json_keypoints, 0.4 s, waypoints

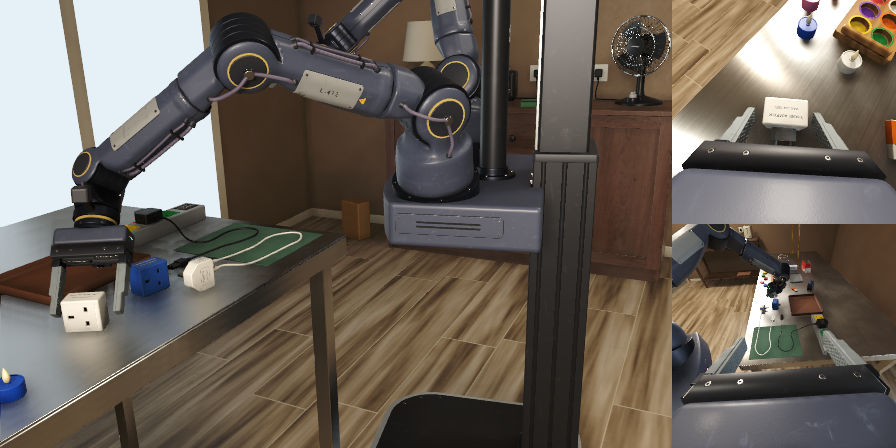R 418 -69 294, 22 90 -37, 97 -22 4, 110. L 502 593 30, -21 60 -77, 94 33 0, 82. Camera -140 1312 409, 31 -90 -29, -95 -31 -5
{"right": {"points": [391.7, -177.1, 338.5, 354.9, -54.6, 290.9, 481.5, -83.4, 296.3]}, "left": {"points": [527.6, 520.4, 122.1, 549.9, 609.9, 30.0, 453.9, 576.0, 30.1]}}

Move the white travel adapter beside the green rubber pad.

{"right": {"points": [391.9, -177.0, 338.4, 355.1, -54.5, 290.7, 481.7, -83.3, 296.2]}, "left": {"points": [527.6, 522.2, 119.6, 532.0, 605.5, 27.5, 471.1, 584.1, 27.8]}}
